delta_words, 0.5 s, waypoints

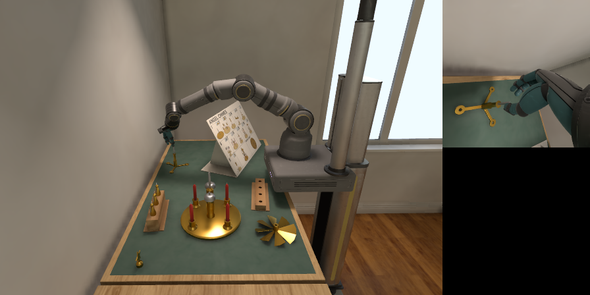R -253 479 1152, 14 99 10, -58 0 81, 26, tips 13 20 104, 21 59 106, 6 59 105. Base. Camera 1414, -1 40 92, 100 1 0

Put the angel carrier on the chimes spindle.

R right 8 down 52 away 4 close 1t500500501i500500500m500500500 B500500500
